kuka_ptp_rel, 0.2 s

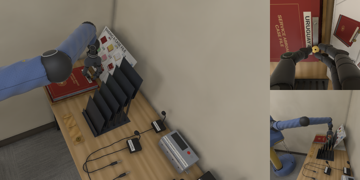R joints -53 114 36 73 -76 19 154, 704 -826 60, -1 1 -100, 47 -88 -1, 12, tips 0 -20 177, 15 20 179, -15 9 175. Torso joints 575. Base. Camera -248 -946 1014, 67 -13 -73, -1 -98 18

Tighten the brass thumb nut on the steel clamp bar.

PTP_REL {A1 0.08, A2 -0.03, A3 0.00, A4 0.10, A5 -0.05, A6 -0.06, A7 0.05}
GRIP(16.7)
SET_thumb({thumb_x 0.0, thumb_y -2.5, thumb_z 0.3})
SET_index({index_x 0.0, index_y 3.2, index_z 0.1})
SET_middle({middle_x 0.0, middle_y 2.7, middle_z -0.1})
